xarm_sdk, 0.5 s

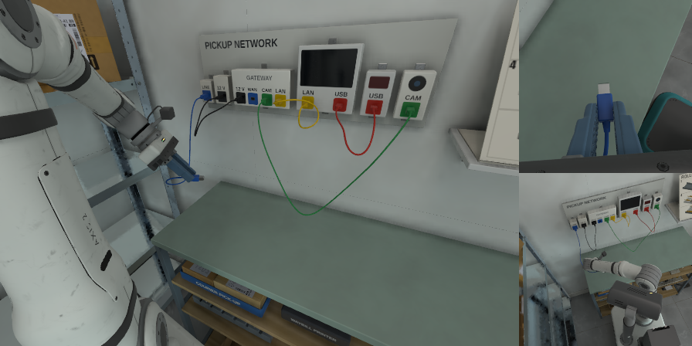R 377 191 252, 36 -46 -81, -80 -59 -2, 15. Base. Camera 44 -264 549, 72 50 -49, 55 -83 -4
arm.set_servo_cartesian([377.0, 191.1, 252.2, -178.7, -35.9, -54.3])
arm.set_gripper_position(114)
base.move(0.0, 0.0, 0.0)

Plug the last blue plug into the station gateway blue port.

arm.set_servo_cartesian([451.5, 161.0, 338.9, -179.3, -34.6, -23.2])
arm.set_gripper_position(0)
